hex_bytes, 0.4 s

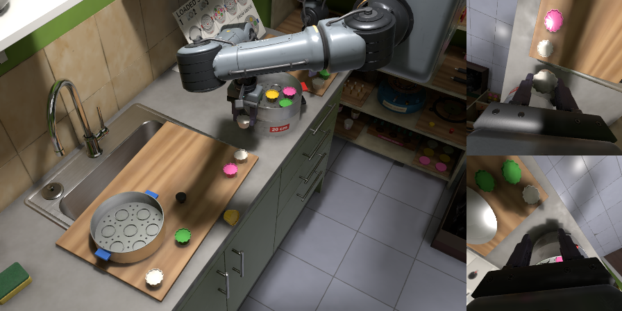R 245 993 1302, 0 100 0, 49 0 -87, 53. L 23 981 1039, 0 100 0, -93 0 37, 44. Base. Camera 1138, -1 74 67, 100 1 0

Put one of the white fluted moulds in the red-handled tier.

ADD6DB9357FE7FD7E36FA2667816D27F8808767A27800800800
